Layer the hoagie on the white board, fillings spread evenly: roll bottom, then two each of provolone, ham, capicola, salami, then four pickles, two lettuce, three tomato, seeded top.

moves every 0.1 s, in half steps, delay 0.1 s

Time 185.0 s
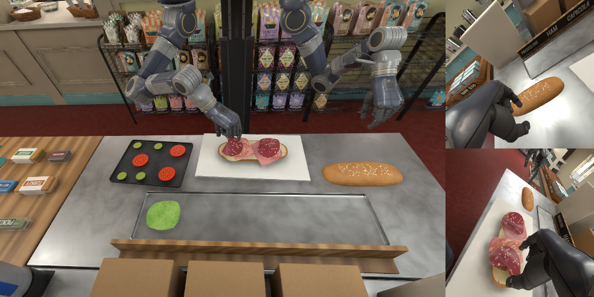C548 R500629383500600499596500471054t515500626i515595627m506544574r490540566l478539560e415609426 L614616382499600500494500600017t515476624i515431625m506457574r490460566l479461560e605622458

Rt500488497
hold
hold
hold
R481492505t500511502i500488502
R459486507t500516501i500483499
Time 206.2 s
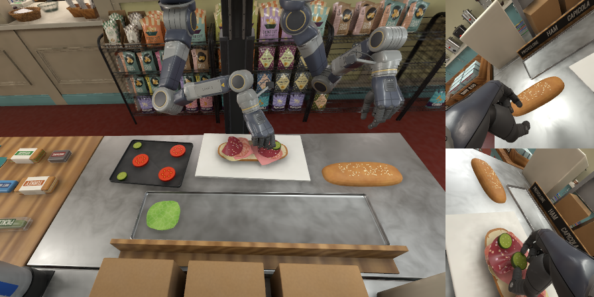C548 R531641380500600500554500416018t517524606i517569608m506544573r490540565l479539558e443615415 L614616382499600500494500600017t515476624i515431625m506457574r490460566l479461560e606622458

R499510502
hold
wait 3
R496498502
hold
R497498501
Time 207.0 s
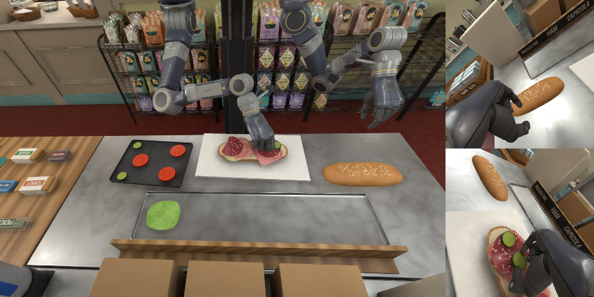C548 R531643380500600500554500416018t517524606i517569608m506544573r490540565l479539558e442616417 L614616382499600500494500600017t515476624i515431625m506457574r490460566l479461560e606622458

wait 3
Rt500499500i500501500m500500501
Rt500497501i500504500l500500501
Rt499494501i499507500m500500501r500500501
Rt499494501i499507500m500500501
Rt499496500
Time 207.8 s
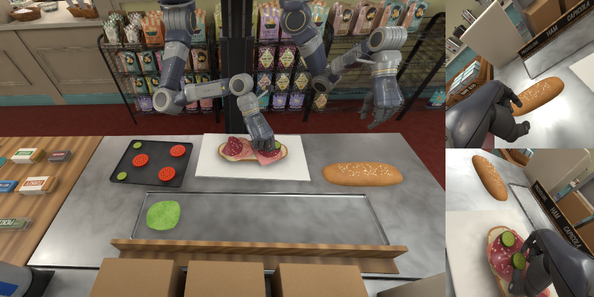C548 R531643380500600500554500416023t517521607i517573608m506544574r490540565l478539559e442616417 L614616382499600500494500600017t515476624i515431625m506457574r490460566l479461560e606622458

Rt500498500
hold
hold
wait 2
R495478501500510500500
R488458500500518500500
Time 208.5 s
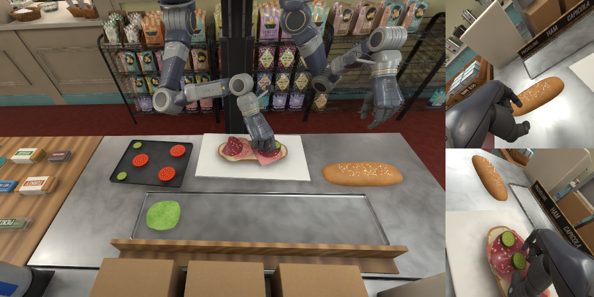C548 R530643380500600501554501416029t516516607i516577608m506544574r490540566l478539559e442616417 L614616382499600500494500600017t515476624i515431625m506457574r490460566l479461560e606622458

R468452495498526499500e500486488
R442456492500532500500e483492497
R417472487500534500500e466504515
R401492484500534500500e454516531
R393500482500534500500e451518541
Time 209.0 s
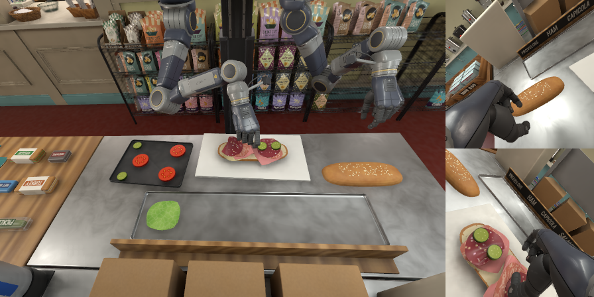C548 R516633377500600500528500404029t516516607i516577608m506544574r490540566l478539559e440614416 L614616382499600500494500600017t515476624i515431625m506457574r490460566l479461560e605622458

R393500482499534502500e454516543
R393498482501534503500e459512543
R394500483502534501500e463512543
R394500483500534500500e466510543
R393500482499534502500e470508540
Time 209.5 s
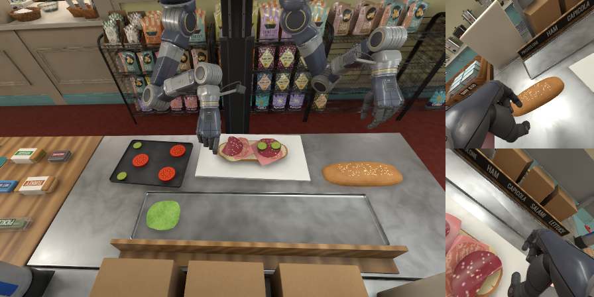C548 R487633372500600500496500400029t516516607i516577608m506544574r490540566l478539559e427619429 L614616382499600500494500600017t515476624i515431625m506457574r490460566l479461560e605622458

R393498482499534502500e474506538
R394498483500534500500e477504533
R395500481500534500500e479502529
R395500481499534502500e482498524
R394498483499534502500e482496520
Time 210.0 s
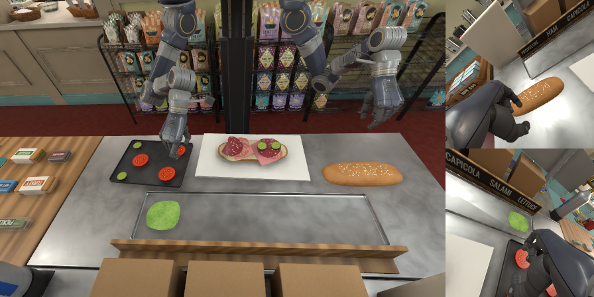C548 R455633366500600500461500408029t516516607i516577608m506544574r490540566l478539559e419621441 L614616382499600500494500600017t515476624i515431625m506457574r490460566l479461560e605622458

R394498483500534500500e482494515
R393500482500534500500e483492509
R394500480499534502500e484490504
R395498481499534502500e482486499
R396500484500534500500e483484497
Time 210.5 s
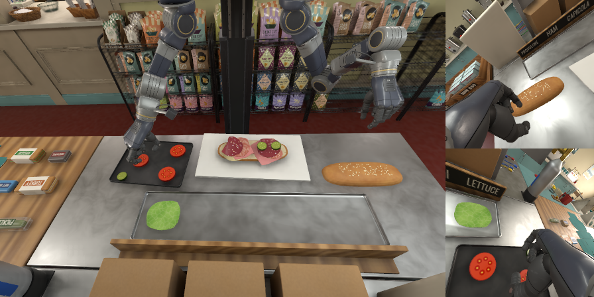C548 R429633361500600500436500423029t516516607i516577608m506544574r490540566l478539559e415619443 L614616382499600500494500600017t515476624i515431625m506457574r490460566l479461560e605622458

R397512482500534500500e486488496
R403524483499534502500e490492497
R425542489499534502500
R448556493499532502500
R474556497499528502500
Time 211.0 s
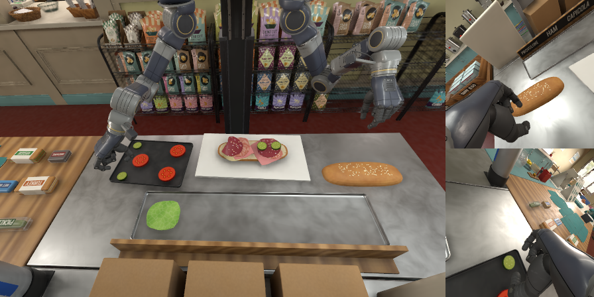C548 R404640357500600500415500447029t516516607i516577608m506544574r490540566l478539559e412617443 L614616382500600500494500600017t515476624i515431625m506457574r490460566l479461560e605622458

R491544499499522502500
R500526500500512500500
R501508503500504500500
hold
hold
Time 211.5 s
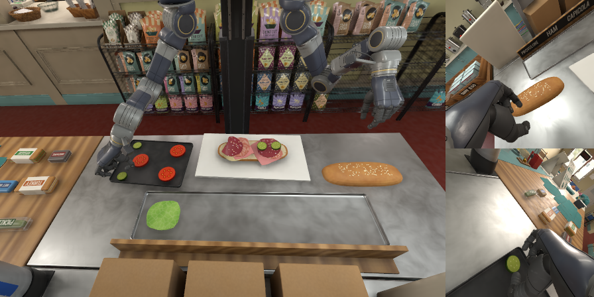C548 R402648356500600500409500459029t516516607i516577608m506544574r490540566l478539559e415619442 L614616382500600500494500600017t515476624i515431625m506457574r490460566l479461560e605622458

R500498500
hold
R501498503500496500500
R501498505501486498500
R502500508505478496500
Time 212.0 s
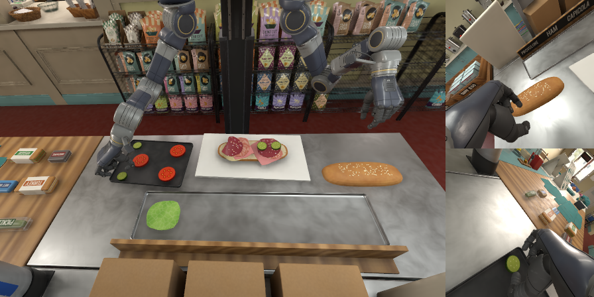C548 R402648356500600500410500457029t516516607i516577608m506544574r490540566l478539559e415619442 L614616382500600500494500600017t515476624i515431625m506457574r490460566l479461560e605622458

R501500510506470494500e486498520
R502500513506466494500e484496523
R502498513506466494500
R504500514506466494500
R504502514506464494500
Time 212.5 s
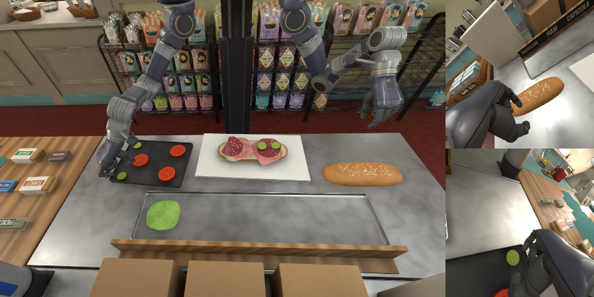C548 R403648359504600507429508430029t516516607i516577608m506544574r490540566l478539559e412619449 L614616382500600500494500600017t515476624i515431625m506457574r490460566l479461560e605622458

R504502514506466494500
R504504514506466494500
R502506513506466494500
R503508511507466495500
R502510508506466494500
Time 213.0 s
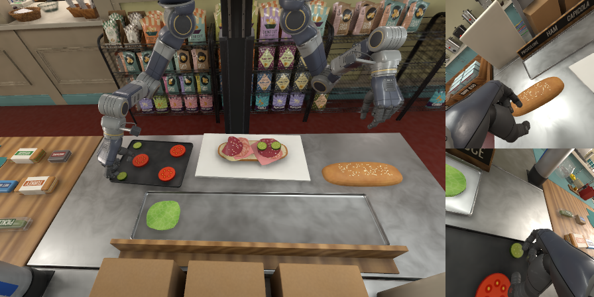C548 R404650362506599514453515413029t516516607i516577608m506544574r490540566l478539559e411619453 L614616382499600500494500600017t515476624i515431625m506457574r490460566l479461560e605622458

R501510503506466494500e483486502
R499508502505474496500
R499506502502488497500
R501504503501496498500
R501502503
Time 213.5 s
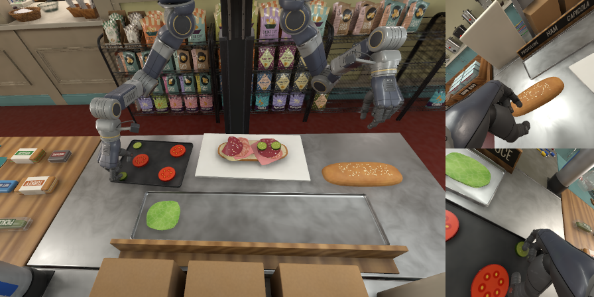C548 R404652363506598520474521406029t516516607i516577608m506544574r490540566l478539559e408617453 L614616382500600500494500600017t515476624i515431625m506457574r490460566l479461560e605622458

hold
hold
R498502508
R494502522
R493502533
R492502537
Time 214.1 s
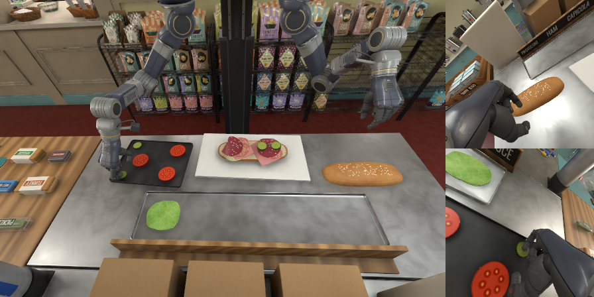C548 R403652366506598520474520406029t516516607i516577607m506544574r490540566l478539559e409618456 L614616382499600500494500600017t515476624i515431625m506457574r490460566l479461560e605622458

R495502529
R495502516
R499498506
R499492502i500501501
R499484497496500502500
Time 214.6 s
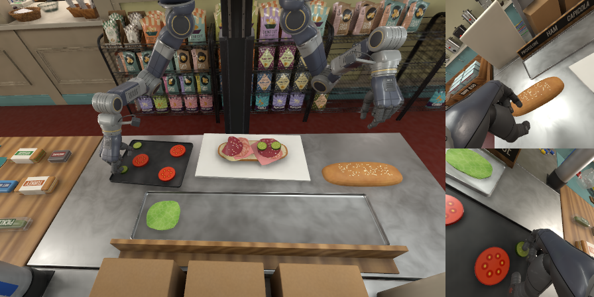C548 R402652370506598520474520406029t516516607i516577607m506544574r490540566l478539559e410619459 L614616382499600500494500600017t515476624i515431625m506457574r490460566l479461560e605622458

R498474492486500504500
R496472486481500505500
R494476478481500505500
R493484475481500505500
R493494480484500504500e503504506
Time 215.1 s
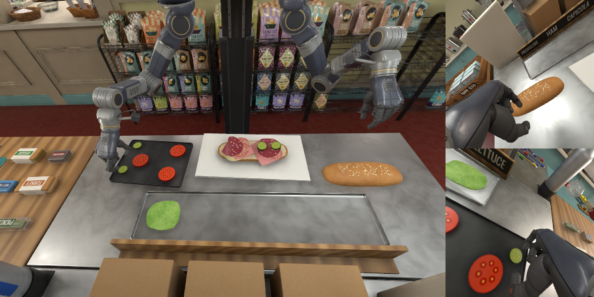C548 R401646366502600506473507404030t516516607i516578608m506544574r490540566l478539559e411621461 L614616382500600500494500600017t515476624i515431625m506457574r490460566l479461560e605622458

R495498488489502503500
hold
hold
hold
hold
R501500503
